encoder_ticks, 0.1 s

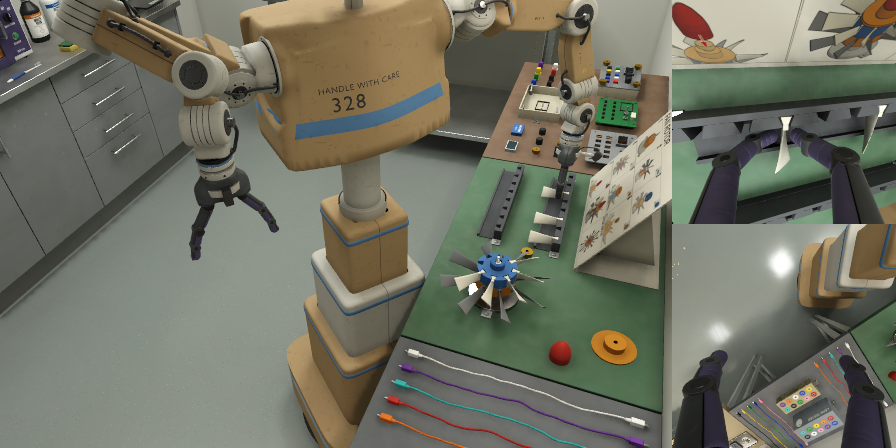R joints -16 131 20 133 -60 27 63, 272 -384 1167, 0 0 -100, 0 100 0, 126, tips 0 -74 146, 0 74 147. L joints 38 84 -120 81 1 14 -136, 118 576 811, 14 -17 -97, 63 -75 23, 14, tips 0 15 146, 0 -15 146. Torso joints 641. Base. Camera 1056 -497 1809, -72 28 -63, 42 90 -8
1870,3542,2274,3557,1360,2360,2767,126,0,-74,146,0,74,147,2485,3006,678,2966,2060,2210,498,14,0,15,146,0,-15,146,641,0,0,2048

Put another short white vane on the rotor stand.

1870,3542,2274,3557,1360,2360,2767,126,0,-74,146,0,74,147,2485,3006,678,2967,2060,2209,498,12,0,13,146,0,-13,146,641,0,0,2048
